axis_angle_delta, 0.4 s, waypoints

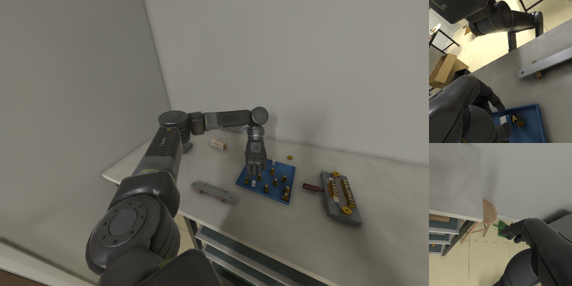R 320 -388 241, 0 0 -100, 100 0 0, 96, tips 15 -12 123, 21 106 124, 4 106 125, -13 107 122, -28 104 102. L 405 343 65, 0 0 -100, 70 72 0, 9, tips 15 -30 124, 15 -65 125, 7 -43 74, -10 -40 66, -21 -39 59. Base. Head 56 32. Camera 84 74 502, 43 70 -57, 82 -57 -7

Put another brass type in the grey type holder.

left position: -0.6 0.7 -3.1; rotation: 0.06 0.06 -1.00 1.0; gripper: 0.8; thumb: 0.0 0.0 0.0; index: 0.0 0.0 0.0; middle: 0.0 0.0 -0.1; ring: 0.0 0.0 0.0; little: 0.1 0.1 -0.1
base: 0.0 0.0 0.0
